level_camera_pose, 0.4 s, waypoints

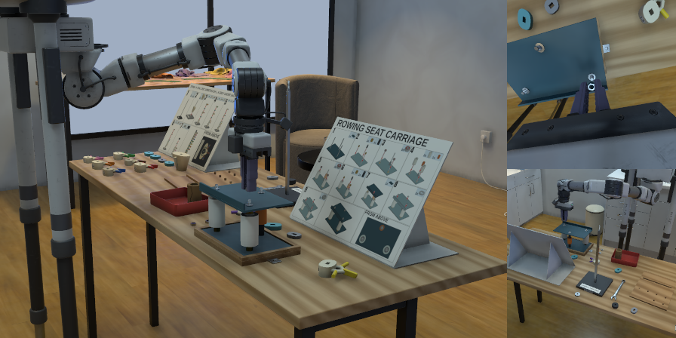R -10 370 1447, -1 100 1, 50 1 -86, 12. Base. Camera 539, 0 23 97, 100 0 0
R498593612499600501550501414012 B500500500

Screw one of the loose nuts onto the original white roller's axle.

R498597612499600501550501413007
